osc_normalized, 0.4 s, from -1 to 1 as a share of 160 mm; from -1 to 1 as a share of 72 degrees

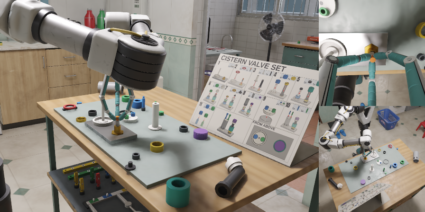R 370 -242 885, -4 -6 -100, -60 -79 7, 8, tips 0 -8 199, 10 5 199, -9 6 199. Base. Camera -204 -1025 1240, 66 68 -31, 72 -69 3

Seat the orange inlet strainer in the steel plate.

[-0.002, -0.001, -0.058, 0.000, 0.000, 0.000, 1.00, 0.000, 0.000, 0.000, 0.000, 0.000, 0.000, 0.000, 0.000, 0.000, 0.000, 0.000, 0.000]
